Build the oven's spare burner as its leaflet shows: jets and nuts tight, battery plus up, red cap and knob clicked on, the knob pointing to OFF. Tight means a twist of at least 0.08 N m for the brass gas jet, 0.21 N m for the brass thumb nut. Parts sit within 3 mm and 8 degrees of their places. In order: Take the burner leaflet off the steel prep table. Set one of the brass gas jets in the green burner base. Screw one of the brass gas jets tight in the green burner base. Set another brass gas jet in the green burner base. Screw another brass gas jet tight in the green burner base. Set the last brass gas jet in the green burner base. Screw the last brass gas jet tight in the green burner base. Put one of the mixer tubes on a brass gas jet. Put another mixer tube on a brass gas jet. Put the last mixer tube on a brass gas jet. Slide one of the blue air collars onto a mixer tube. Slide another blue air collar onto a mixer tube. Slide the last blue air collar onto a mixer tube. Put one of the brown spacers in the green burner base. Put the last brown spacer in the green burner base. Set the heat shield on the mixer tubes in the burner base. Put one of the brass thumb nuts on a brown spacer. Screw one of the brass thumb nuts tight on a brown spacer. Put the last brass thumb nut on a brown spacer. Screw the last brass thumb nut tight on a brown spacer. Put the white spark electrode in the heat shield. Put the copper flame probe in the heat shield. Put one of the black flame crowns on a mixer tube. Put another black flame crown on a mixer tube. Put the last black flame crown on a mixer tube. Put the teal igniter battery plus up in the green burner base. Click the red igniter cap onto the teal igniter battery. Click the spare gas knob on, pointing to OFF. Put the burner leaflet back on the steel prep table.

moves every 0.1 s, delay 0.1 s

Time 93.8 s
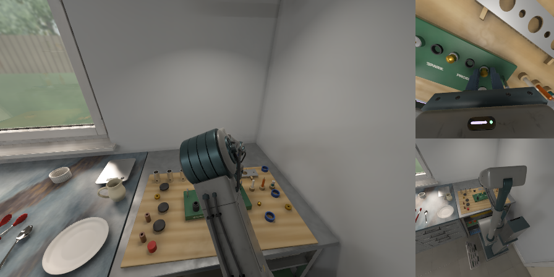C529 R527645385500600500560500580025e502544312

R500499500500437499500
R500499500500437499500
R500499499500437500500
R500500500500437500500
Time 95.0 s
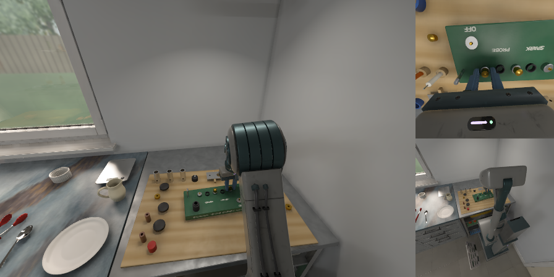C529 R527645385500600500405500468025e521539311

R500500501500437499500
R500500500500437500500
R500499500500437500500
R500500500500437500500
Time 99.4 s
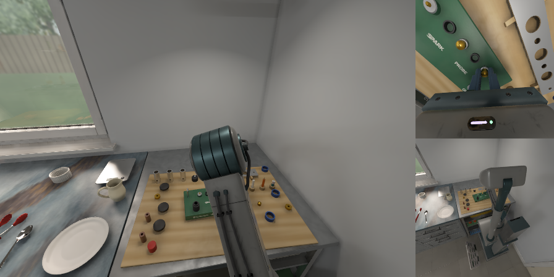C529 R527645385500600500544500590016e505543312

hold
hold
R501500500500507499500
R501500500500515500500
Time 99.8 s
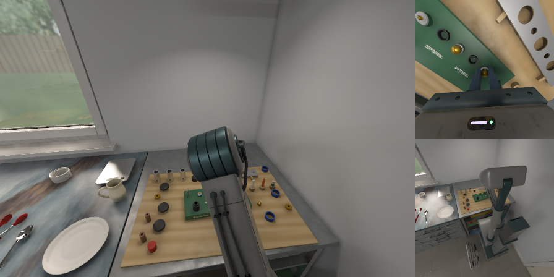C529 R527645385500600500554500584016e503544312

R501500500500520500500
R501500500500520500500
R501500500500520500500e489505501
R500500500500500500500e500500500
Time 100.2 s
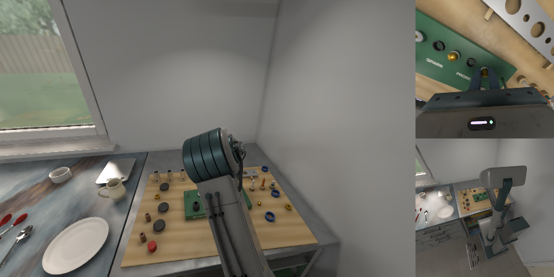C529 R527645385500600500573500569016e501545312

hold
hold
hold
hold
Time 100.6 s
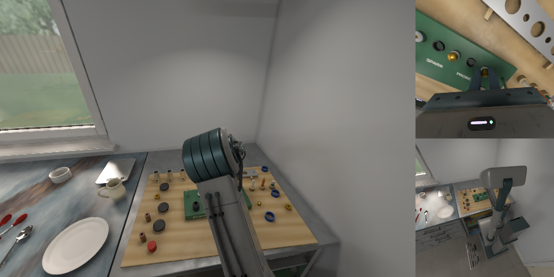C529 R527645385500600500571500571016e501545312

R500500500500501500500
R501500500500507500500
R501500500500512500500
R501500500500511500500
hold
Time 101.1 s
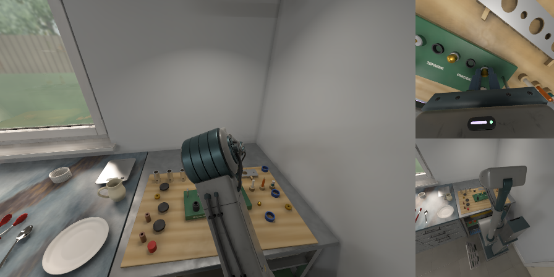C529 R527645385500600500577500563016e500545312

hold
R501500500500501500511
hold
R501500500
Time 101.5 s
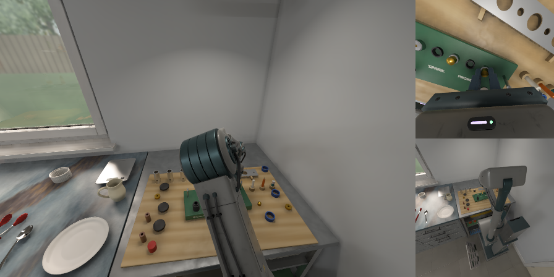C529 R527645385500600500579500561027e500545312

hold
R500498500
R500493500
R500484500500499500500
R504471498500496500500
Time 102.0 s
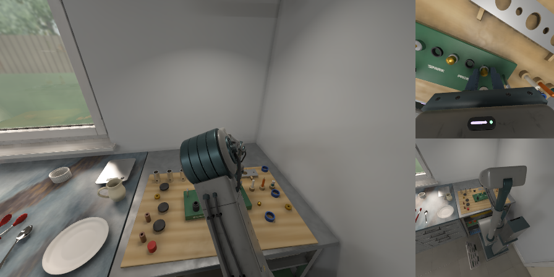C529 R527644385500600500579500561027e500545312

R509462496500489500500
R518466493500472500500
R526477490500455500509
R533492488500445500500
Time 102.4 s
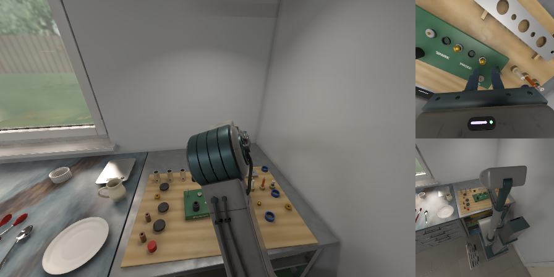C529 R531631384500600501567500574027e506540306

R537502486500443499500
R540511484500443499500
R542516483500443499500
R540523484500445500500
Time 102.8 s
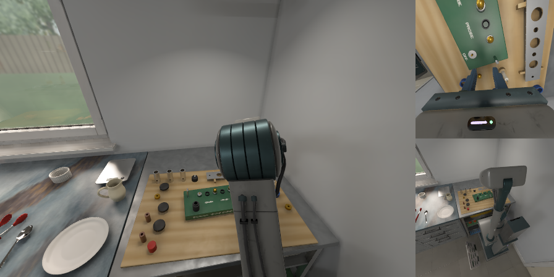C529 R545631378500600501496499600036e518536303

R535528486500450500500
R524531490500465499500
R514530494500480499500
R505523497500491500500
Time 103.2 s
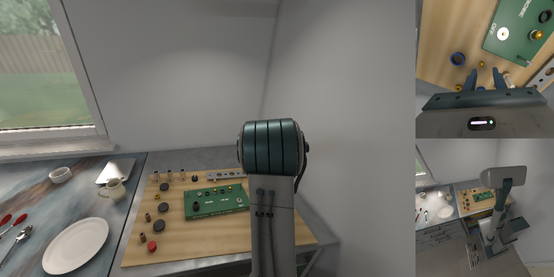C529 R560643372499600501433499574036e527537307

R502515499500497500500
hold
R499502500
hold
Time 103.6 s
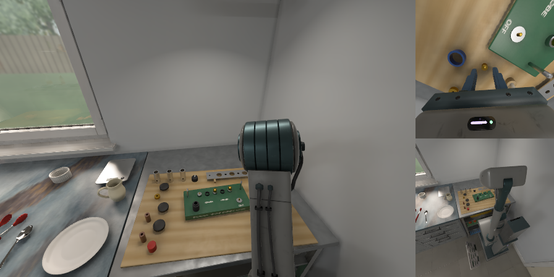C529 R561649372499600500429499570036e527538309

hold
hold
R500508500
R500516499e496506511
R500519499e496507513
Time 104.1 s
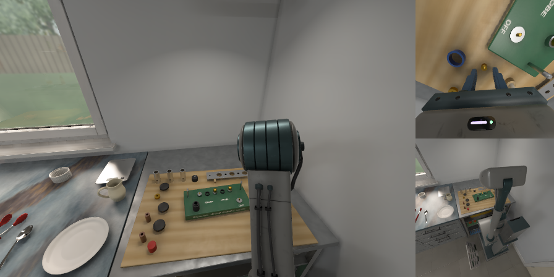C529 R560650372499600501429499570036e527539312

R500514500499500499500e498506510
R500508500e500504505
R501504500500500500474e500502502
R500501500
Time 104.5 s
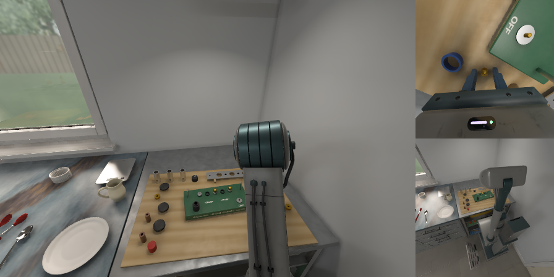C529 R560656372500600500429500571036e526540314

hold
hold
R500498500
R500492500
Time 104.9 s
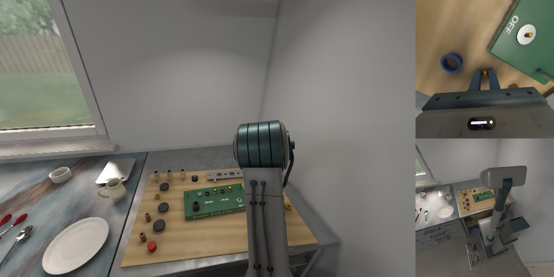C529 R560656372500600500429500571016e526540314

R499483500500499500500
R495469501500491500500
R489460501500481500500
R482463502500464500500
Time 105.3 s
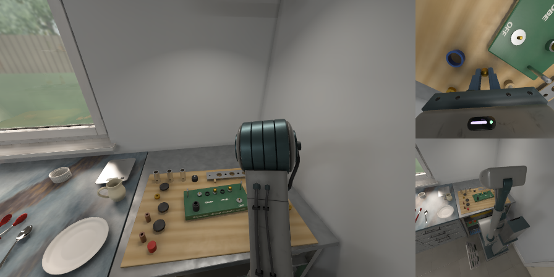C529 R558645372500600500421500561016e526536307

R476473502500449500500
R472483503500441500500
R470489502500439499500
R467494503500439499500
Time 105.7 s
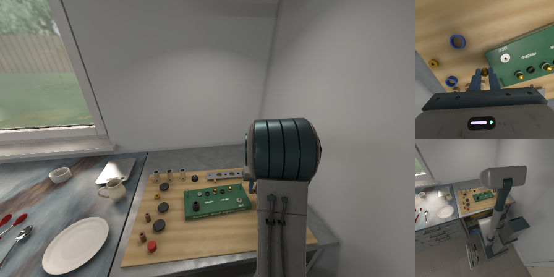C529 R548636373500600500401500489016e528533300

R466498503500440500500
R466500504500440500500
R467500503500440500500
R467500503500439500500
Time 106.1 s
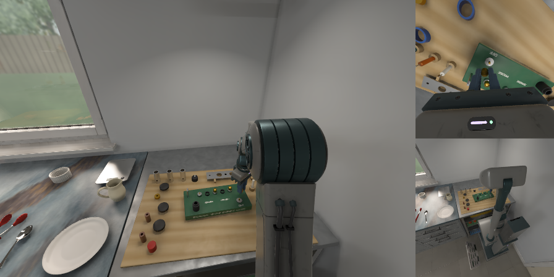C529 R534636374500600500442500418016e527533299

R468500503500439500500
R468500503500439500500
R467500503500439500500
R466500503500440500500e494502504
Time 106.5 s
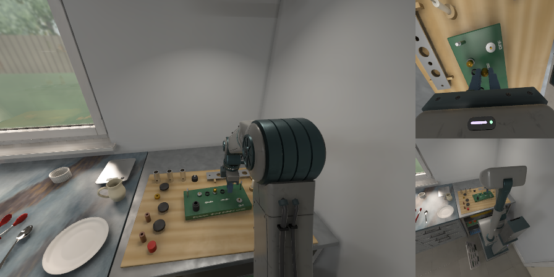C529 R523636376500600500513500401016e527533299

R466500503501440500500
R464500503501439500500
R463500503500439500500
R459501504500440500500
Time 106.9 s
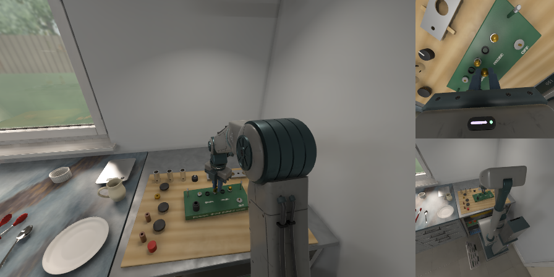C529 R507636377500600500589500453016e525534302

R458501504500442500500
R463507503501449500500
R471512502501460501500
R483515501500477501500
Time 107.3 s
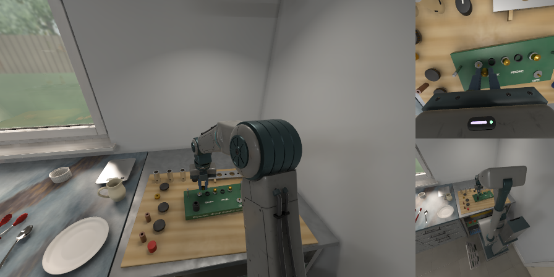C529 R492639378500600500597500523016e523537308

R493512501500491500500
R499508500
hold
hold
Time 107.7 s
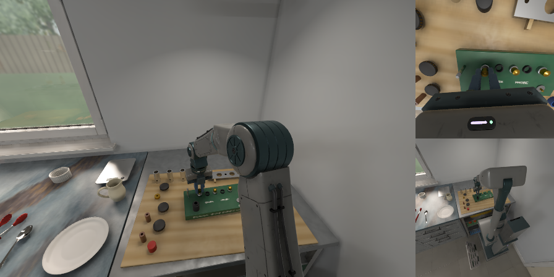C529 R490642379500600500595500530016e523538310

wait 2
R501501500e504501503
R501504500e506502505
R501506500e506502506
R500507499500503500500e503502505
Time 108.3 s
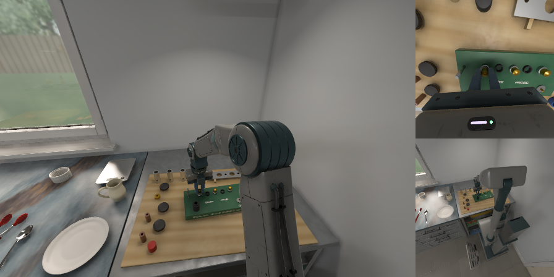C529 R491643379500600500595500530016e524539311

R500504499500524500500e497501501
R500502500499547500500e491500497
R500502500499561501500
R500502500499564501500
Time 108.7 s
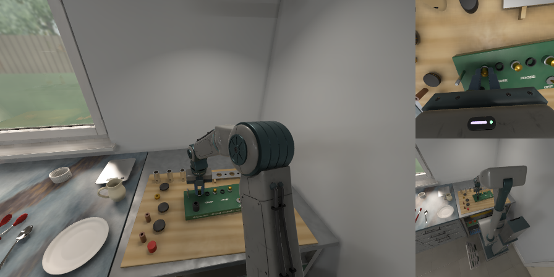C529 R491644379500600500599500489016e522539311

R500502500500564500500
R500502500499564500500
R500502500499564500500
R500502500499564500500
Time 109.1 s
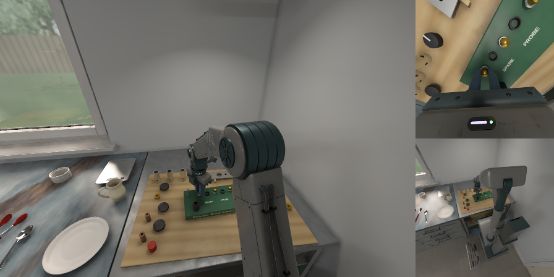C529 R490644379499600500555500416016e517539309

R501502500500564500500
R501502500500564500500
R501502500499564500500
R501502500499565500500
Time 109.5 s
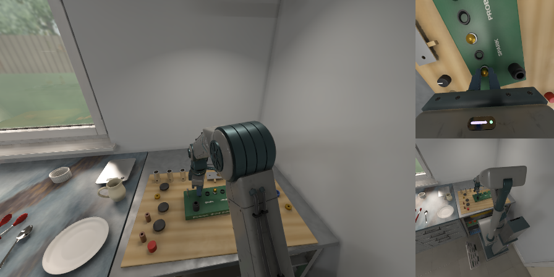C529 R490644379500600501481500402016e514539308

R501502500499565500500e483502496
R501502500500564500500
R501502500500564500500
R501502500500564500500
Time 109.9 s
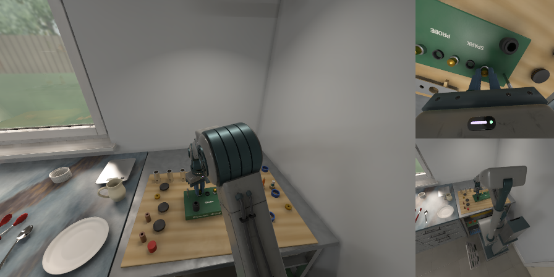C529 R490644379500600500407500463016e507539306

R501502500499564501500
R501502500500564501500
R501502500500565500500
R502502500500565500500
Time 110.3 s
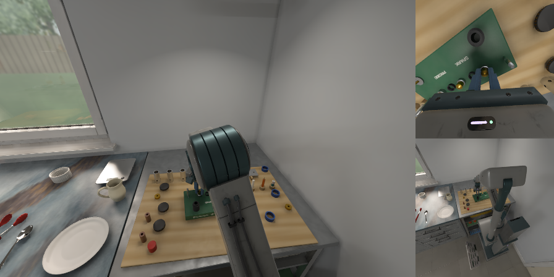C529 R490644379500600500413500548016e501540304

R502502500500564500500e480506495
R502502500500564500500
R502502500500564500500
R502502500500564500500
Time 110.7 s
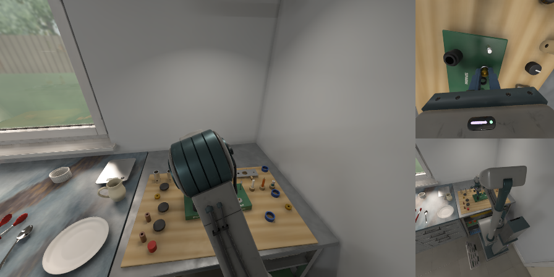C529 R491644379500600500482500598016e494542302

R502502499500564500500
R502502499500565500500
R502503499500565500500e472514495
R502503499499564500500
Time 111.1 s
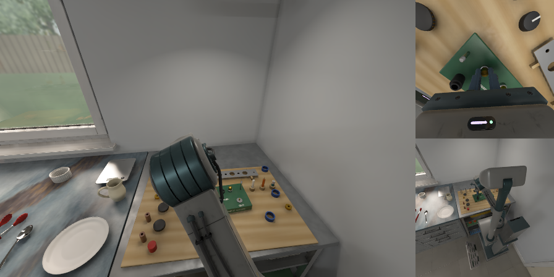C529 R490644379499600500565500576016e486546300

R502503500499564500500e469519496
R502503500499560499500
R502502500500540499500
R502502500500517499500
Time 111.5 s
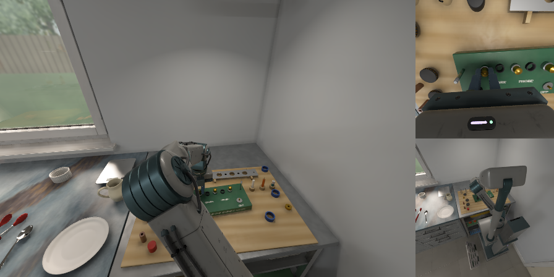C529 R490644379499600500600501502016e476552299

hold
hold
R500500500500500500500
hold
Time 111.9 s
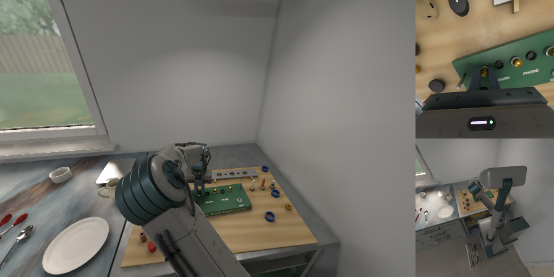C529 R490644379499600500600501496016e476552299

hold
hold
R501500500500500500510
R501500500500500500509
hold
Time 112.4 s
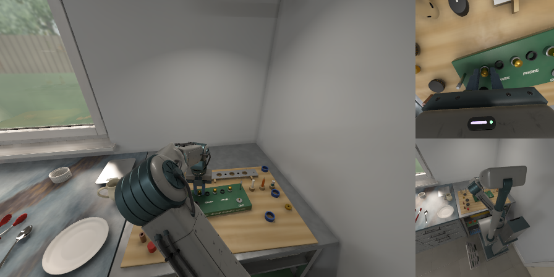C529 R490644379499600500600501496025e476552299

hold
R500500500500498500500
R501501500500481499500
R502501500500457499500
R502500500500441500500
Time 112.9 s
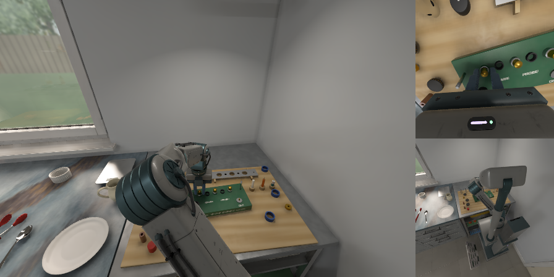C529 R491645379500600500599500513025e478550299

R501500500500437500500
R500500500500437500500
R499500500500437500500
R500499501500437500500
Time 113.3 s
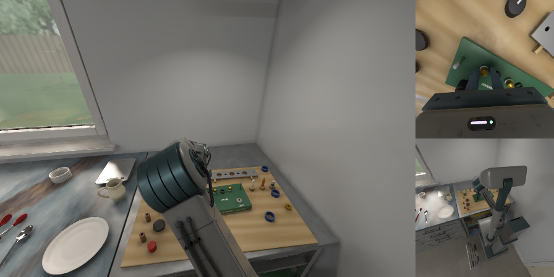C529 R491645379500600500554500584025e488545301

R500499501500436500500
R499499500500436500500e517494504
R499499500500437500500
R500500500500437500500
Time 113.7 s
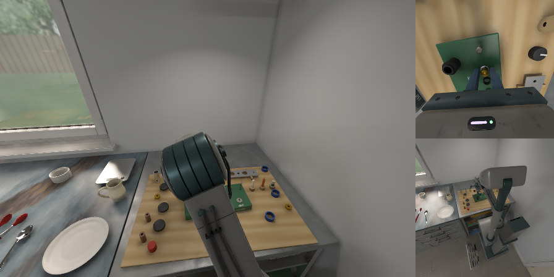C529 R491644379500600500479500598025e494542302

R500500500500437500500
R500500500500437500500
R500500500500437500500
R500500500500437500500
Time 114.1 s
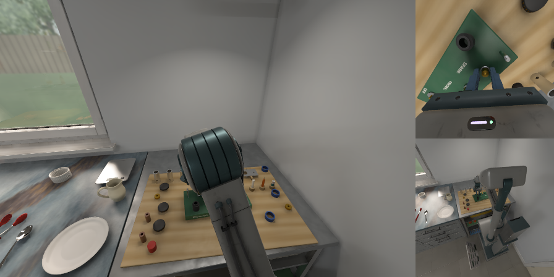C529 R491644379500600500411500546025e501540304

R500500500500437499500
R500499499500436499500
R500499500500436500500
R500500500500437500500e510498504
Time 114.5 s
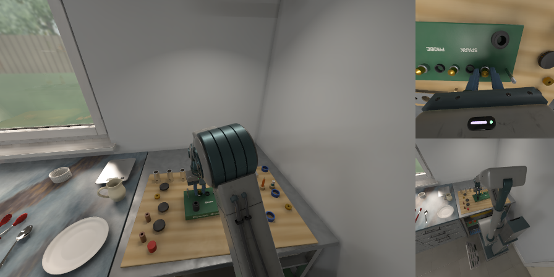C529 R491644379500600500413500450025e509539306

R500500500500437500500
R499500499500437500500
R501500500500437500500
R501500500501437500500
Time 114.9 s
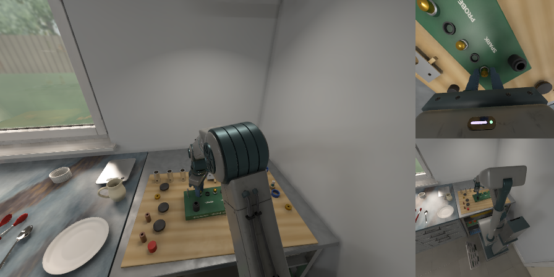C529 R491645379500600500483500401025e514539308

R500500500501436500500
R500499500500436500500
R500499500500437500500
R500500500500437500500e509501503
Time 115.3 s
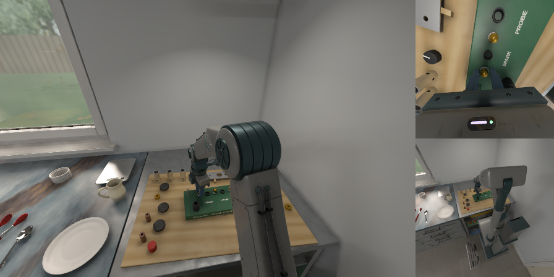C529 R491644379500600500566500425025e519539310

R500500500501437500500
R500500500501436500500
R500500500500438500500
R500500500500457500500
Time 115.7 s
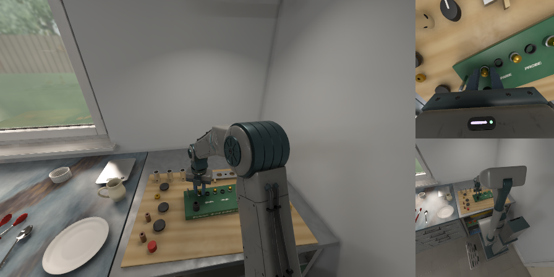C529 R491644379500600500600500503025e523539312

R500500500500480500500
hold
hold
hold
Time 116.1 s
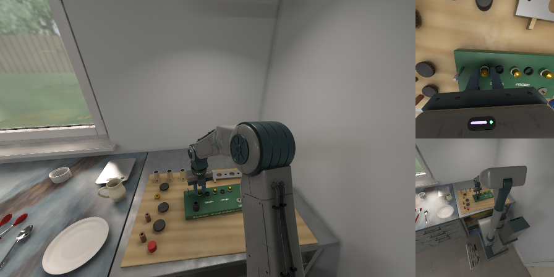C529 R491644379500600500595500531025e525539312

R500500500500501500484
R500500500500505500500
R500500500500525500500
R500500501500547500500
R500500501500560500500
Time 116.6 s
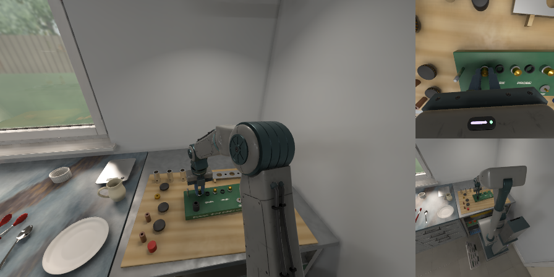C529 R491644379500600500600500509016e523539311

R500500501500563500500
R500500501500564500500
R501500501500563500500
R501500500500563500500
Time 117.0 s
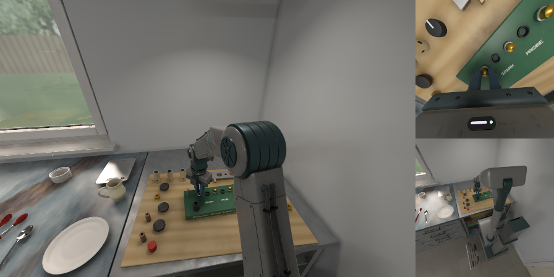C529 R490644379500600500571500429016e518539310

R501500500500563500500e485500494
R501500500500563501500
R501500500500563500500
R501500500500563500500
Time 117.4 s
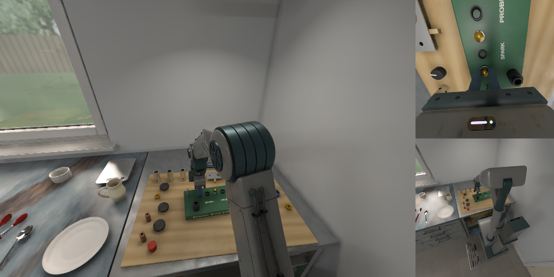C529 R490644379500600500491500400016e513539308

R501500500500563500500
R501500500500563500500
R501500499499564501500
R501500499500564501500
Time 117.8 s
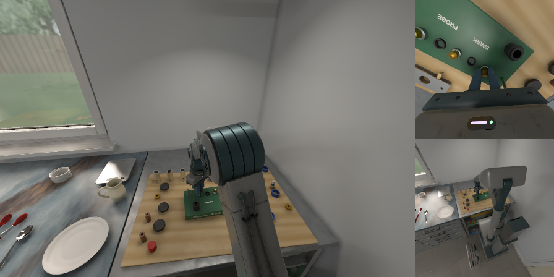C529 R490644379500600500418500443016e508539306

R501500499500563500500e484502495
R501501499499563500500
R501501499499563500500
R501501499500563500500
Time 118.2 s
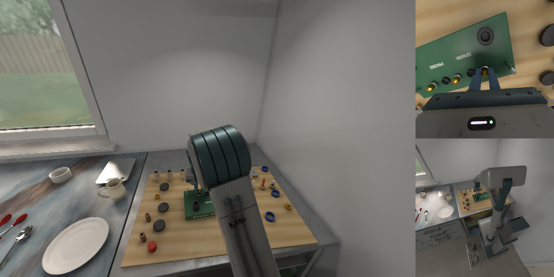C529 R491644379500600500402500517016e503540305

R501501499500563500500
R501501499500563501500e481506495
R501501500500563501500
R501501500500563500500
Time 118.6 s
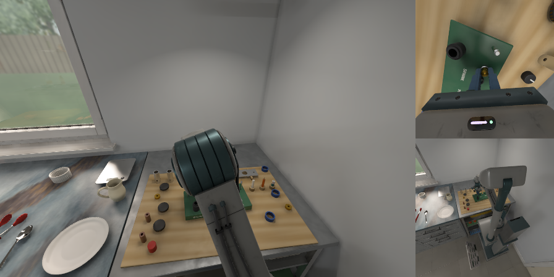C529 R490644379500600500460500592016e495542302

R501501500500563500500
R501501500500563500500
R501501500500563500500
R501501500500563500500
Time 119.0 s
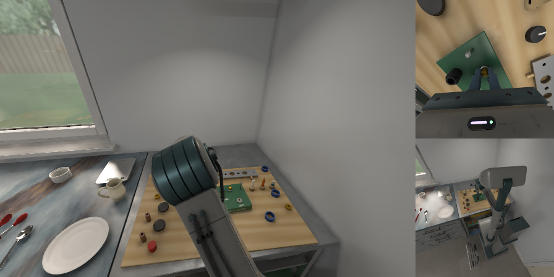C529 R490644379500600500536500593016e489544301

R501501500500563500500
R501501500500563500500
R502501501500559500500e474517497
R502501501500539500500
